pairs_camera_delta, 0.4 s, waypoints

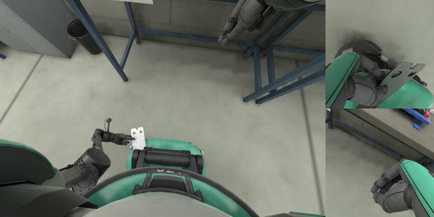R 157 -170 269, -16 33 93, 25 -90 36, 0, tips 15 43 122, 24 51 126, 5 50 125, -10 42 60, -22 41 55. L -203 214 759, 98 21 4, 10 -26 -96, 0, tips 16 -39 124, 23 -53 125, 8 -52 125, -10 -43 56, -22 -42 51. Base. Head 5 52. Camera 1065, -3 -29 -96

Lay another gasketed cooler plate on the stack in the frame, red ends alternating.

R: position x=+0 y=+0 z=+0 thumb thumb_x=-1 thumb_y=+2 thumb_z=+0 index index_x=-1 index_y=-1 index_z=-1 middle middle_x=+0 middle_y=-1 middle_z=-1 little little_x=+0 little_y=+0 little_z=+0 | L: position x=-21 y=-10 z=-7 rotation rx=-2.2 ry=-6.6 rz=+1.5 thumb thumb_x=+1 thumb_y=-22 thumb_z=-10 index index_x=-2 index_y=+8 index_z=-3 middle middle_x=-3 middle_y=+12 middle_z=-7 ring ring_x=+0 ring_y=+0 ring_z=+0 little little_x=+1 little_y=+1 little_z=+1 | base forward=+0 left=+0 turn_left=+0.0
